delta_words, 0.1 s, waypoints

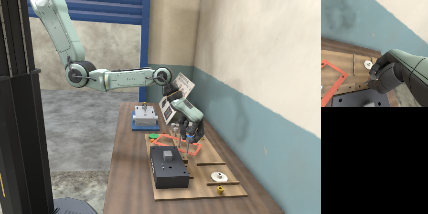R 140 388 784, -1 100 1, 89 1 -46, 15, tips 20 39 149, 31 73 150, 8 73 150, -14 51 68. Base. Camera 1343, 2 32 95, 100 -7 0

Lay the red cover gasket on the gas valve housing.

R down 32 near 4 tipright 1 close 15t502518495i498490497m500492497r500500500 B500500500
